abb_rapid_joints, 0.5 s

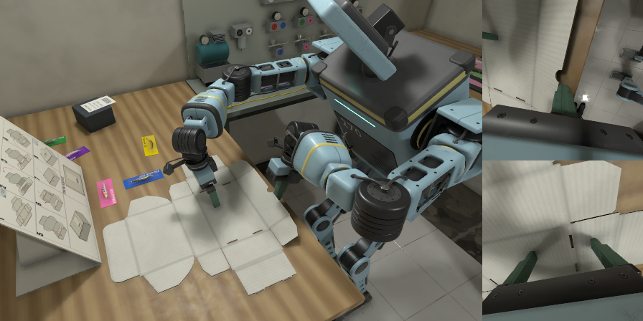R joints 122 13 -96 59 102 -93 46, 598 -98 836, -20 0 -98, -1 -100 0, 104. L joints 123 18 -95 120 72 -89 12, 425 19 847, 29 0 -96, -96 2 -29, 0. Torso joints 336. Base. Camera 826 595 1550, -34 -69 -63, -90 44 -1
T_ROB_R: MoveAbsJ [121.9,13.1,-96.1,59.2,101.5,-92.7,46.2], vmax, fine, tool0;
T_ROB_R: g_MoveTo 103.8;
T_ROB_L: MoveAbsJ [123.1,17.7,-95.3,119.8,72.2,-88.7,11.8], vmax, fine, tool0;
T_ROB_L: g_MoveTo 0.0;
Set_torso [335.8];
Set_base [0.0,0.0,0.0];

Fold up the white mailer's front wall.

T_ROB_R: MoveAbsJ [120.4,12.7,-96.6,58.2,101.3,-91.8,44.7], vmax, fine, tool0;
T_ROB_R: g_MoveTo 104.0;
T_ROB_L: MoveAbsJ [126.3,21.2,-93.6,116.6,71.2,-88.4,5.0], vmax, fine, tool0;
T_ROB_L: g_MoveTo 0.1;
Set_base [0.1,0.1,0.0];
